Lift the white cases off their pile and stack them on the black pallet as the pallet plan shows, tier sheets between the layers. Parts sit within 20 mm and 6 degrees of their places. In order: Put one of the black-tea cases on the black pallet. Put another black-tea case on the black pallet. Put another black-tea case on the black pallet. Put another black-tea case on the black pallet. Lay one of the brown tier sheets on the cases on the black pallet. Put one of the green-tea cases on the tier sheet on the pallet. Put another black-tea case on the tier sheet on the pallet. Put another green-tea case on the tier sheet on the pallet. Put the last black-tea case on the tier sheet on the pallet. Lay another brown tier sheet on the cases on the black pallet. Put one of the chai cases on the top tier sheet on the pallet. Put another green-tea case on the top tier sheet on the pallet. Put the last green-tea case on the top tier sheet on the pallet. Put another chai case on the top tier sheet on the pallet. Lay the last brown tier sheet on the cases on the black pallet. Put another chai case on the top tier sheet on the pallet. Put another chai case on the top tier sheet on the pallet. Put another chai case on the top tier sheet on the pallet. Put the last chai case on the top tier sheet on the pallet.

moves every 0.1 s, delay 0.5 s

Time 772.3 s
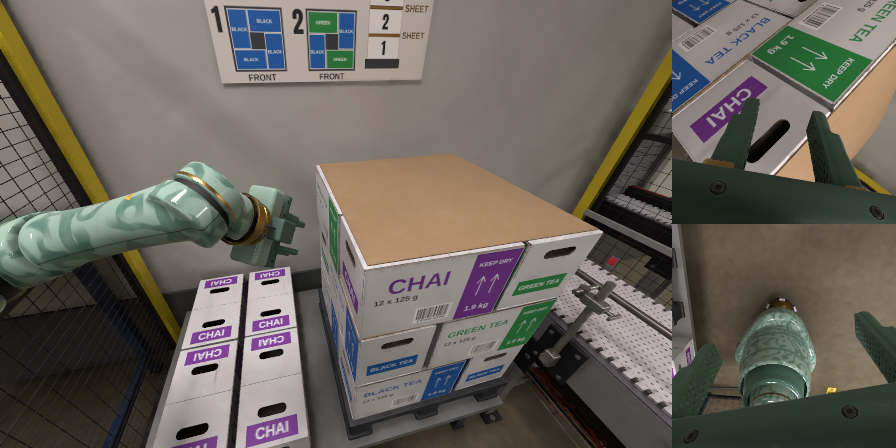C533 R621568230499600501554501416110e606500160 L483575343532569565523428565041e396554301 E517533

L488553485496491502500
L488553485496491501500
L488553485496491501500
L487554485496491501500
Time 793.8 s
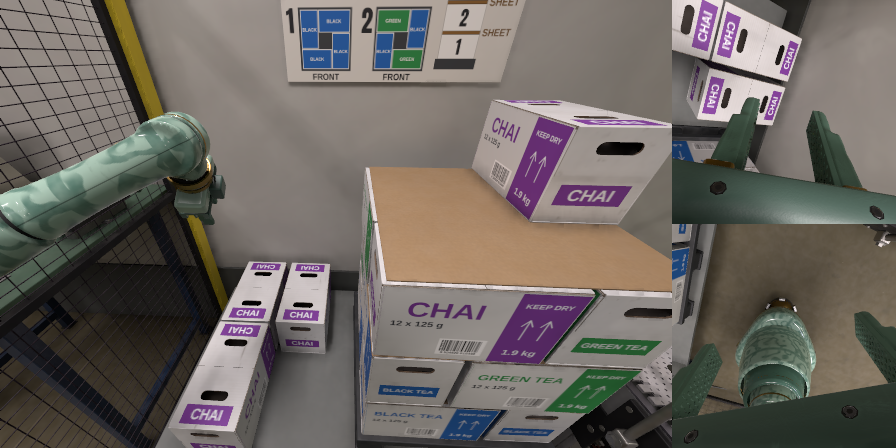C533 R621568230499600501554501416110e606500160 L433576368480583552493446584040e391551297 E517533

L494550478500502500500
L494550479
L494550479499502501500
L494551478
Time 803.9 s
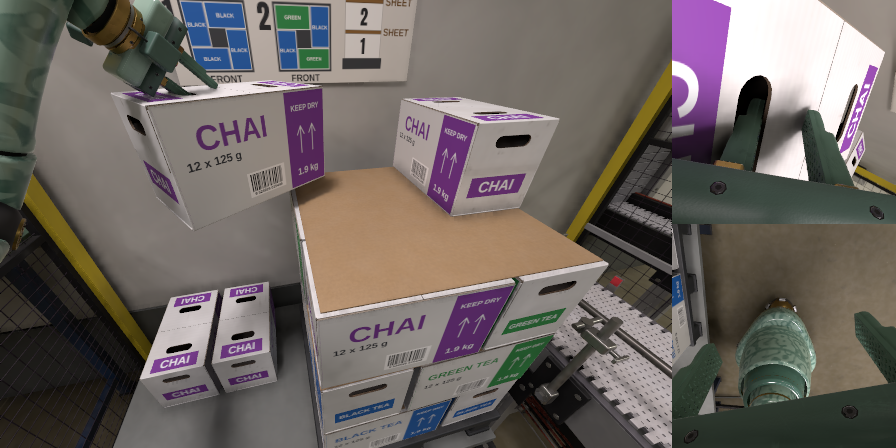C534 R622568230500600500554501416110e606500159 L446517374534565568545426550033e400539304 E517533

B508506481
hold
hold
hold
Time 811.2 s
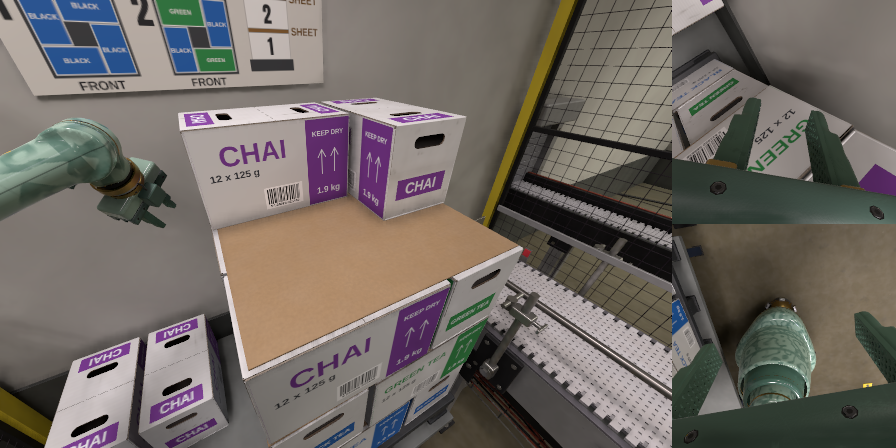C533 R621568230499600501554501416110e606500160 L408575368493583555521447582038e376548278 E517533

L496550484500491500500
L498539487500493500500
L498527491500496500503
L499514495500498500500
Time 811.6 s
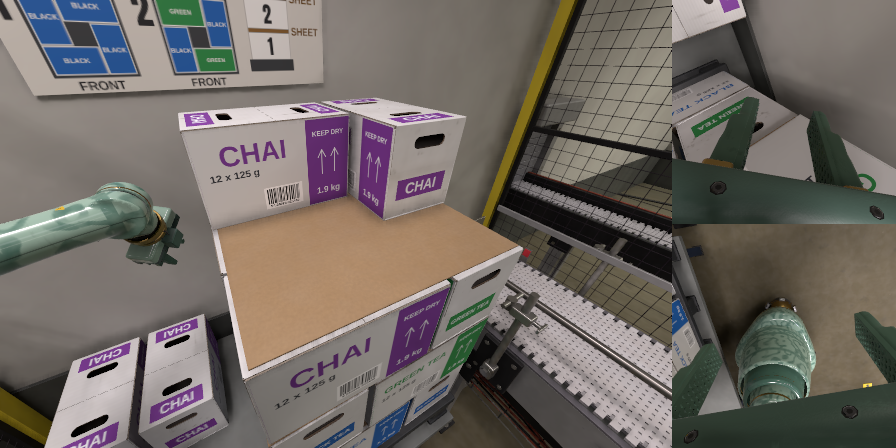C533 R621568230499600501554501416110e606500160 L406602365483583553506448585041e375552276 E517533

hold
L500499499
hold
hold
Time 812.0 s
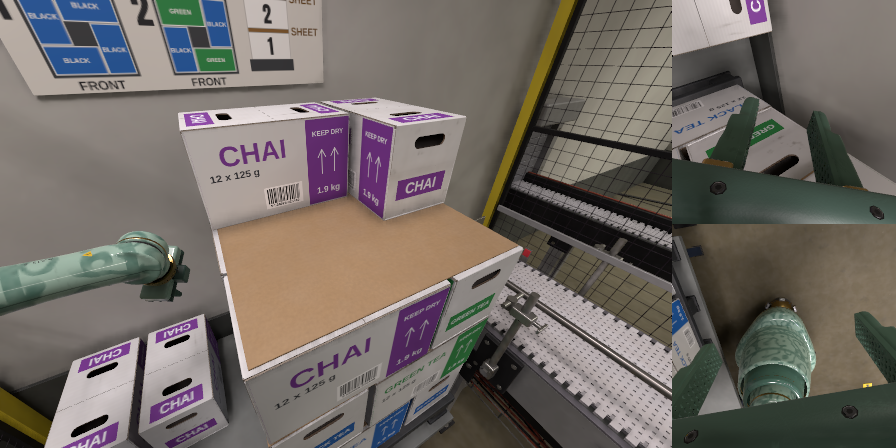C533 R621568230499600501554501416110e606500160 L405620359478583551497447585041e375555276 E517533

hold
hold
hold
L499501501
L499502502
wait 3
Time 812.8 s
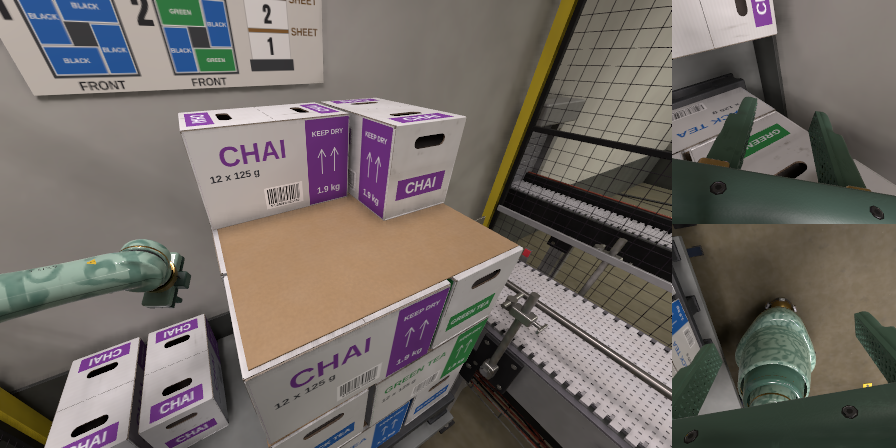C533 R621568230500600501554501416110e606500160 L405623358477583550495447585044e375556276 E517533

B499501500
B493507500
B484515499
B477522498
B473527498
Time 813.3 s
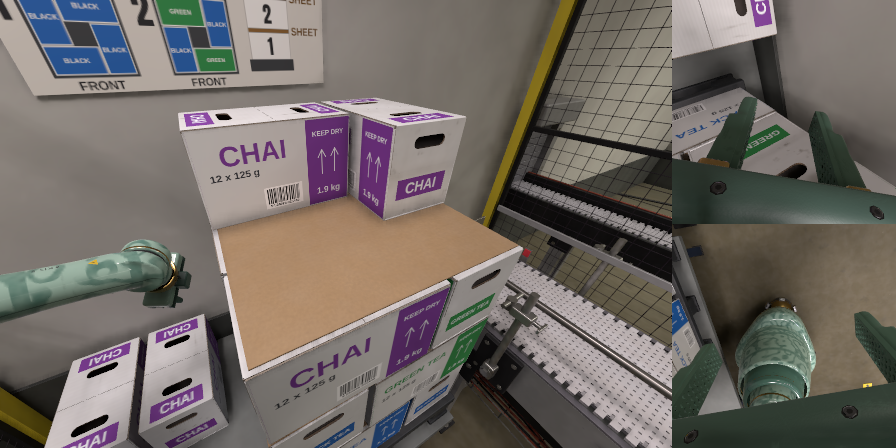C533 R621568230500600501554501416110e606500160 L404624359477583550495447585044e375557276 E517533

B472528498
B475525499
B480519499
B489510499
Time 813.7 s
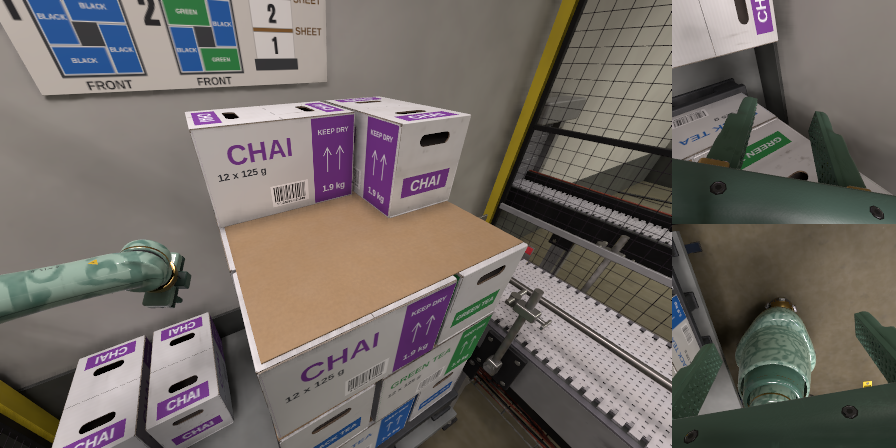C534 R621568230499600500554501416110e605500160 L404624358476583550495448585044e374557275 E517533

hold
hold
hold
hold
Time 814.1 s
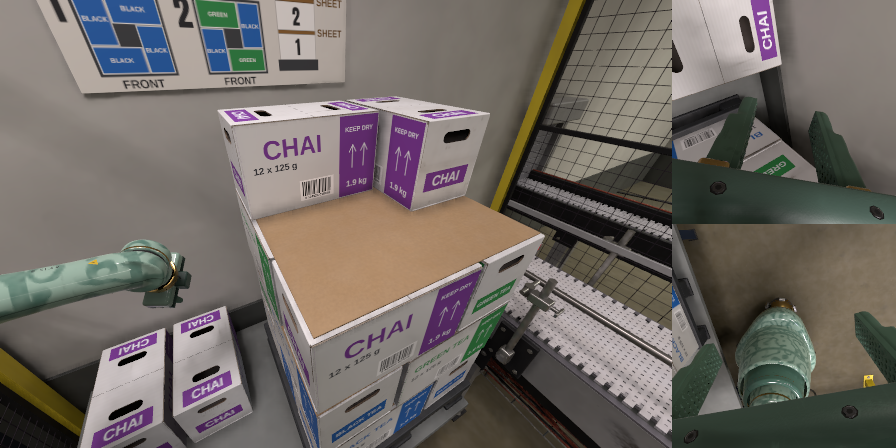C533 R622568230500600501554501416110e608500161 L404624359477583550495447585044e377557277 E517533

R500500499 L500501499
R501507501e499504502 L501507500e500508500
R500515501e497511504 L500516500499500500500e500517501
R500522501499500500500e496516505 L499523500e500522502
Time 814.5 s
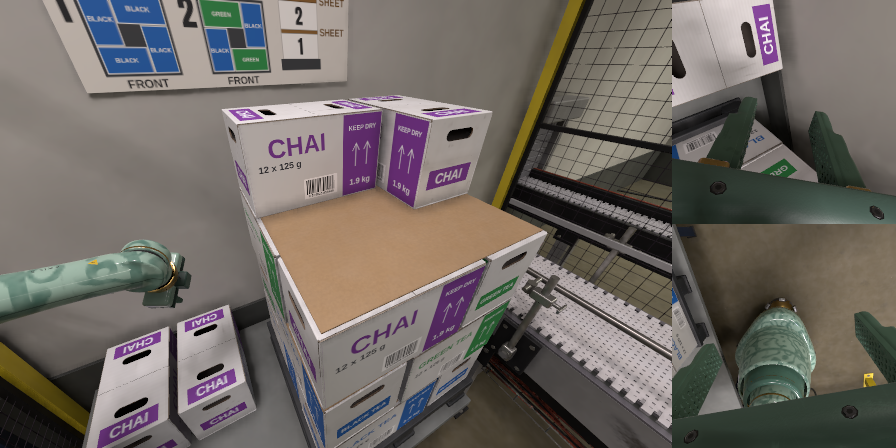C533 R621568230499600500554501416110e605500160 L404624359477583550495447585044e375557276 E517533

R500523501e495519504 L499524500e499522502
R500521500e493520502 L500521500e499519502
R500515498e489519500 L501514500501500500500e498514502
R499507498501500500500e491511498 L500504500e498506500
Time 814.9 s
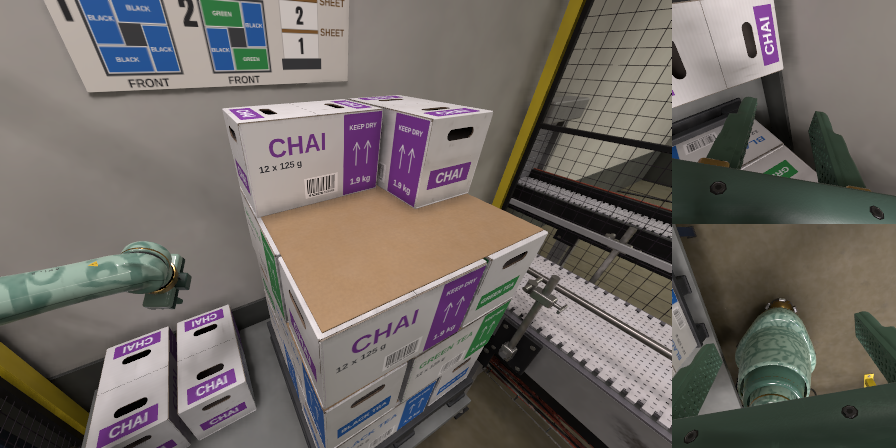C533 R621569230499600501554501416110e606499160 L404625358477583550495448585044e375557275 E517533

R499501498
R500499498
hold
hold
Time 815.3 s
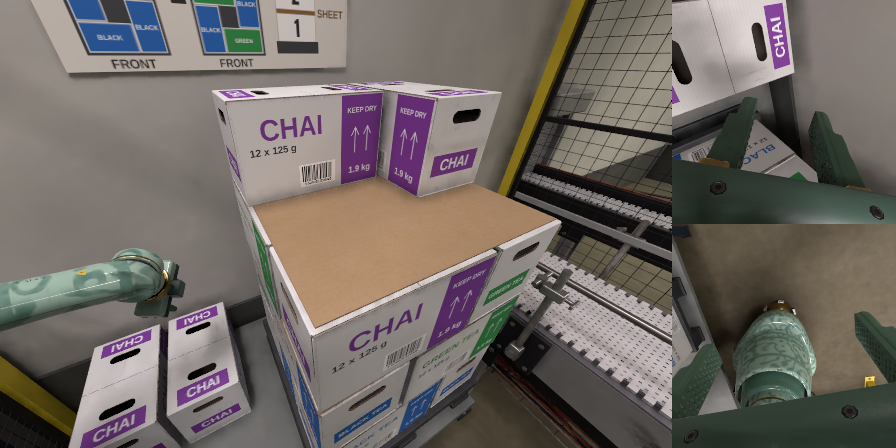C533 R620568225500600500554500416110e602497157 L403625353477584550495448585044e373556271 E517533

L501509497500498500500
L501519493500495500500
L503533489500492500500
L505544486501489500500
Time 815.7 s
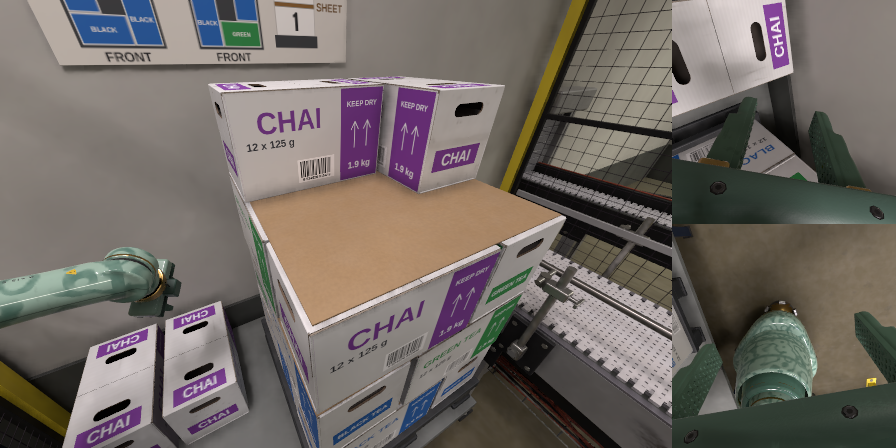C533 R619567223500600501554501416110e599498155 L402623352477583550495447585044e373555270 E517533

L507550484501487500500
L509551484500486500500
L510551485500486500500
L509552487500486500500
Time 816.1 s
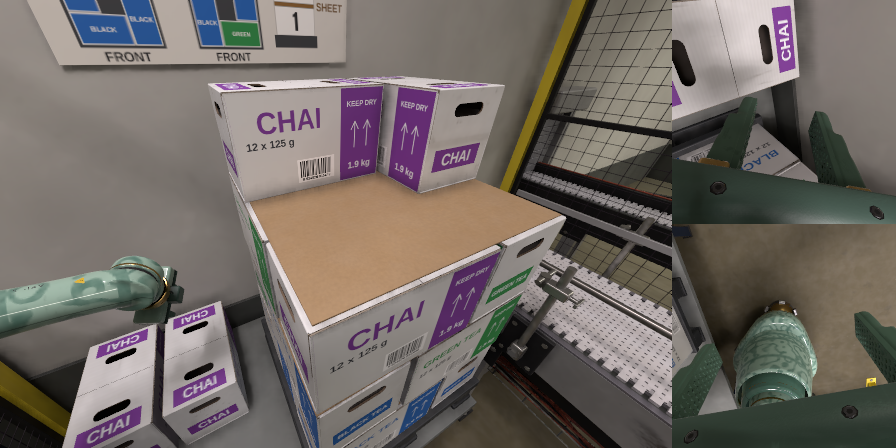C533 R619567223500600501554501416110e599498155 L403627351475583549492448585044e373558271 E517533

L506550490500487500500
L502546494500490500500
L497539501500494500500
L492530506500497500500
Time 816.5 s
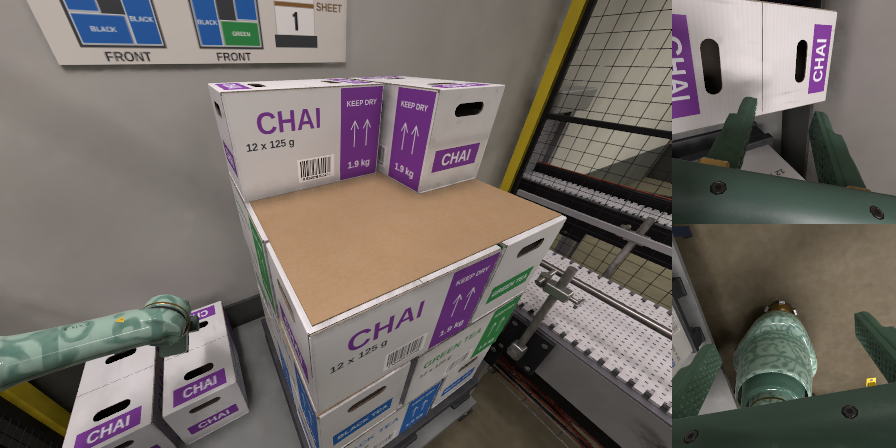C533 R619567223500600501554501416110e599498155 L406650344466583543475447581044e378573272 E517533

L490522508
L490515508
L494507505501501500500
L498501502
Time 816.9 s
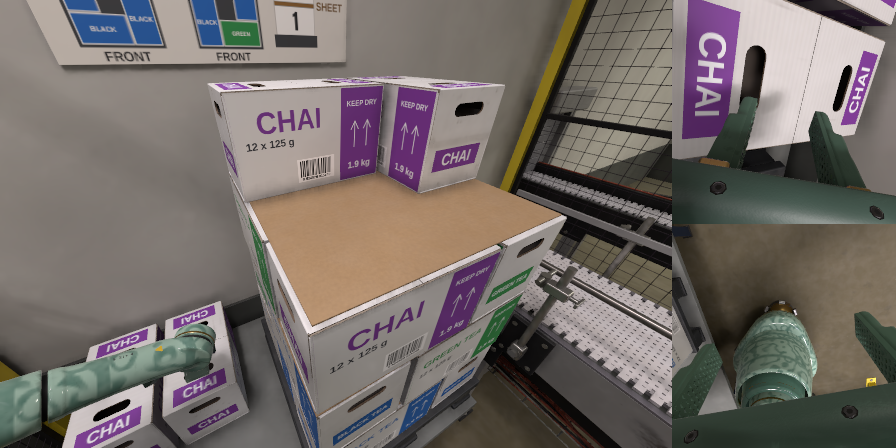C533 R619567223500600501554501416110e599498155 L408671340458583537461447576044e388589272 E517533

hold
hold
L498504503
L497509505500499499500
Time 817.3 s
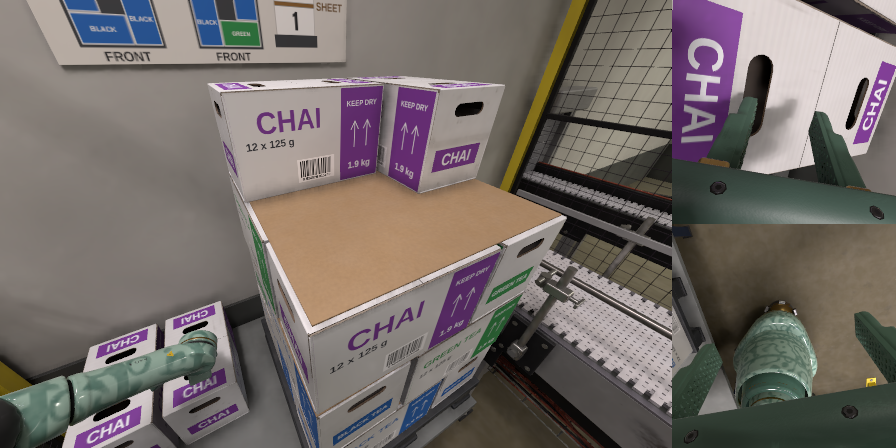C533 R619567223500600501554501416110e599498155 L404680344458583536460447575044e394594273 E517533

L497511506
L496510505
L494510505
L494509505
L494508506
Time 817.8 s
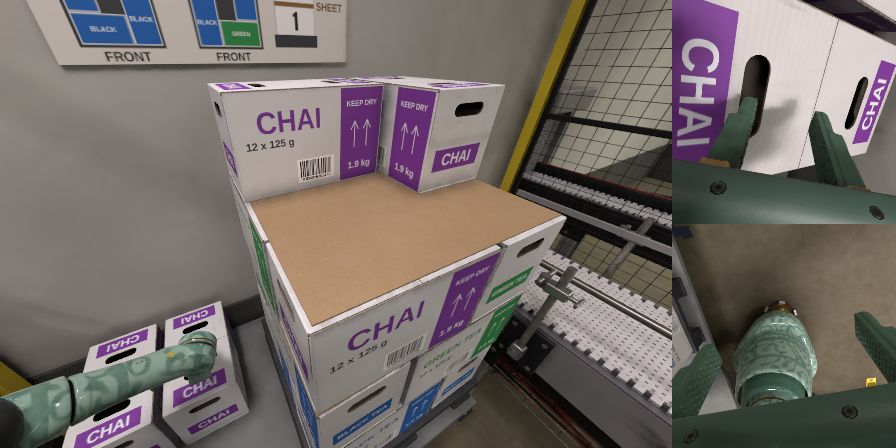C533 R619567223500600501554501416110e599498155 L404681344458583537461447575044e395595273 E517533

L494507506501500501500
L494508505504500502500
L494509504507500504500
L495507504511500506500
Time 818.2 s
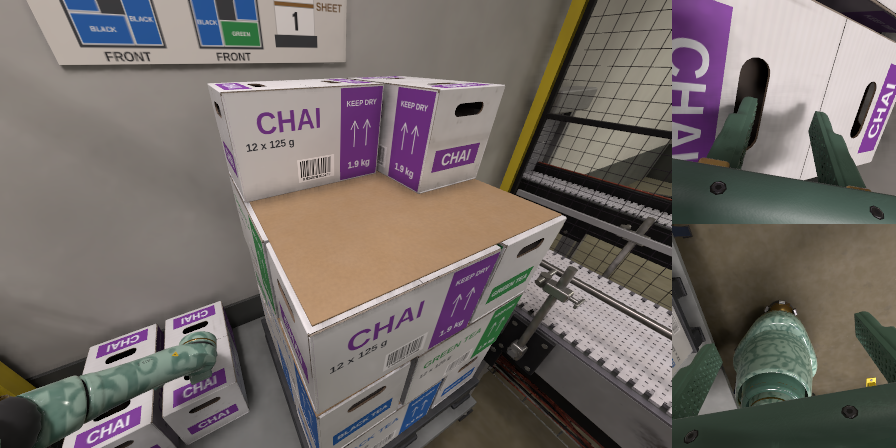C533 R619567223500600501554501416110e599498155 L402686347458583536460447575044e398597275 E517533

L496503503514500507496
L499500501513500507500
L500498500511500506496
L501498500507500503500
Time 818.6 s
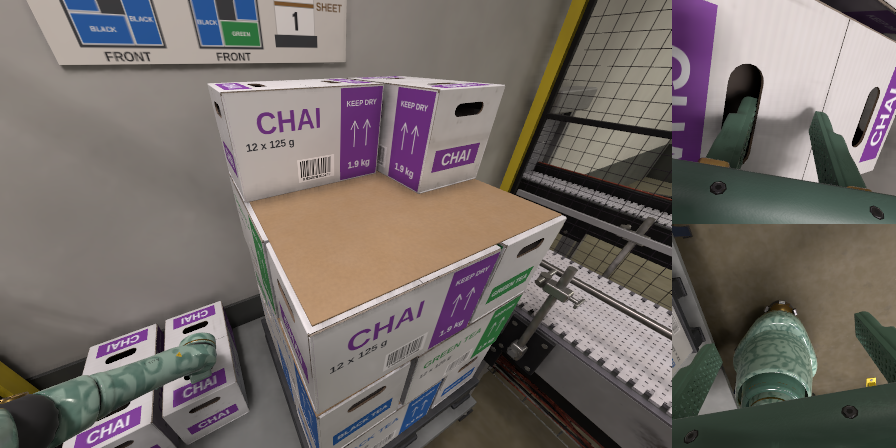C533 R619567223500600501554501416110e599498155 L399689349457582538461445574045e401599276 E517533

L500498501503500502496
hold
L499498501503500501496
hold
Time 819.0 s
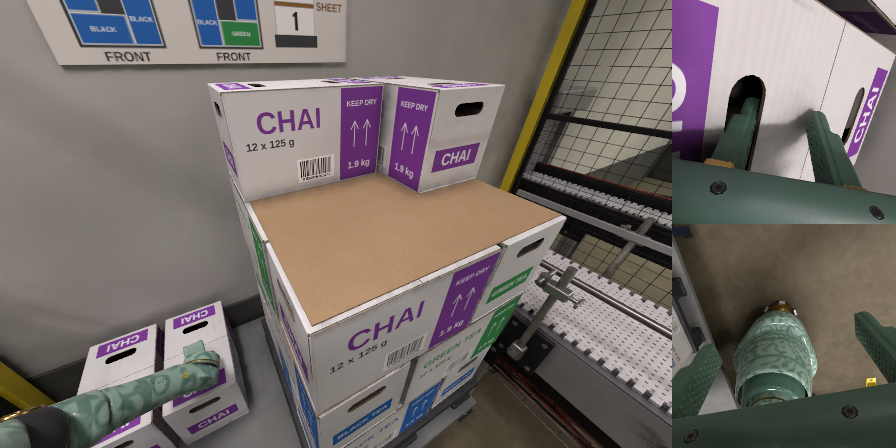C533 R619567223500600501554501416110e599498155 L397691351451572550465432564040e405603274 E517533

hold
L500490501
L500482500
L501471498
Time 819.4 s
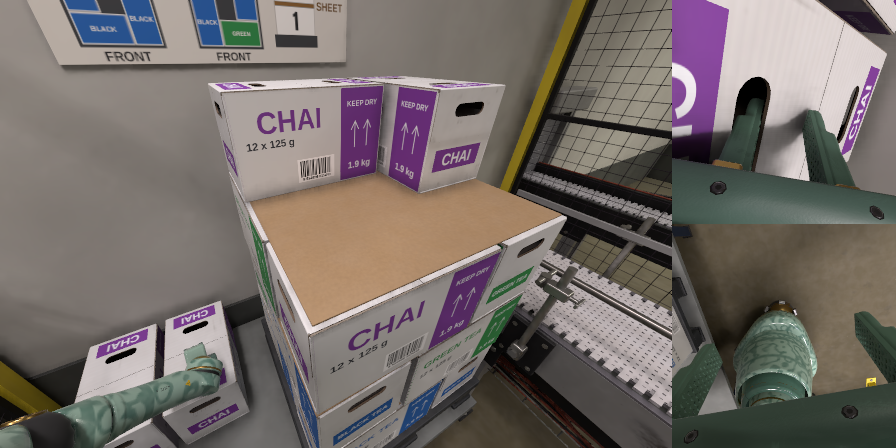C533 R619567223500600501554501416110e599498155 L398691350448567553468427560034e406604273 E517533

L502464495
L504458494e477485491
L505455494e477483492
L505451498e478483494
L504448502e480483496
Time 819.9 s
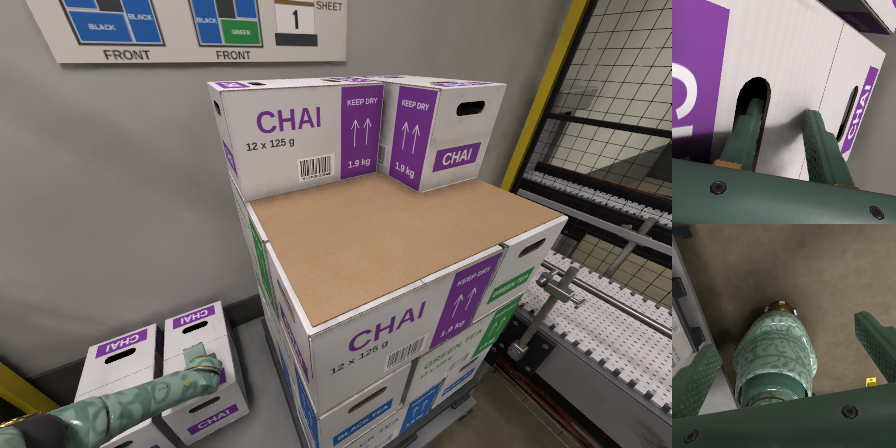C534 R620567223500600500554500416110e600497154 L398690349449568552467428562033e404602272 E517533

L503443506
L503441508
L502438509
L502436509
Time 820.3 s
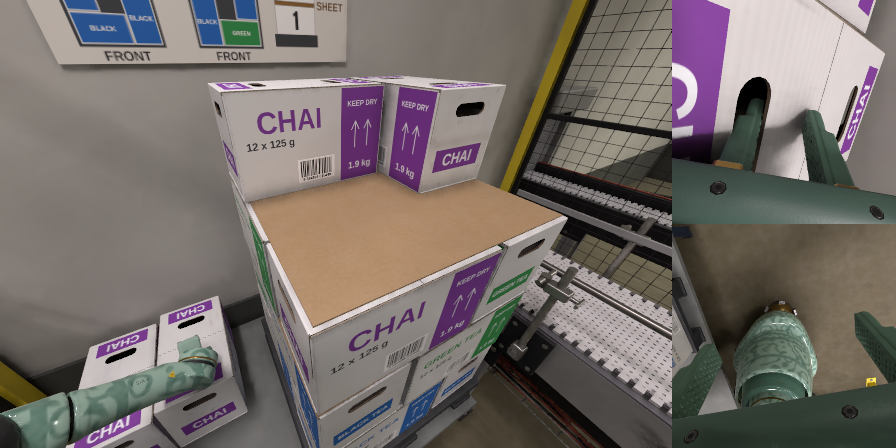C534 R620567223500600500554500416110e600497155 L400678346449569551466429562033e394596269 E517533

L501434507
L501433506
L501433504507501503500e488473504
L501433503e488472504
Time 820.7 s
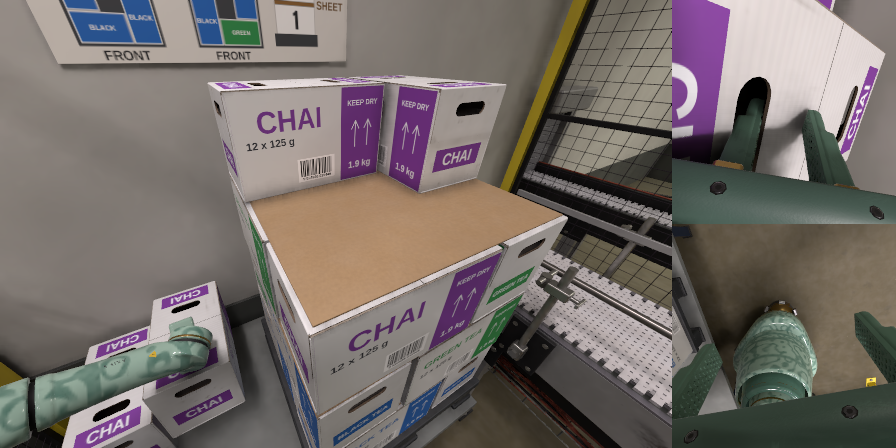C534 R620567223500600500554500416110e600497155 L403656346449570551466430563033e386588269 E517533

L501433502e489472503
L501433502507501503500
L501432502508502503500
L501433502
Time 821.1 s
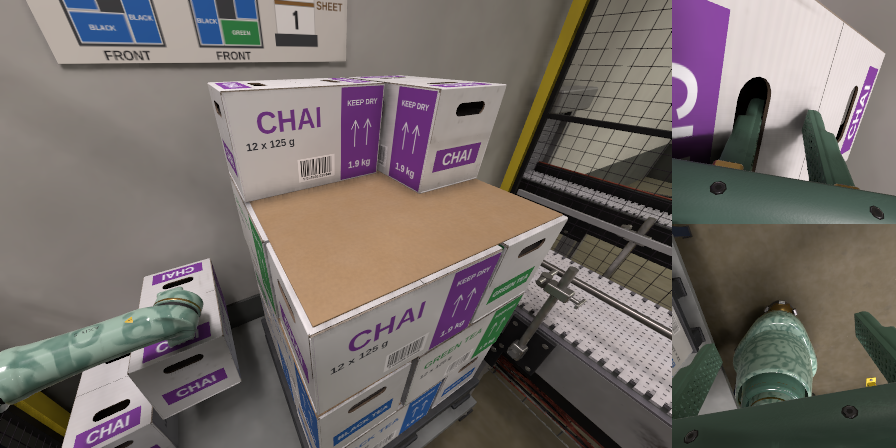C534 R620567223500600500554500416110e600497155 L403633348449570550466430563033e381579270 E517533

L500433503
L500433503507501502500
L501432503
L502432502508502502500
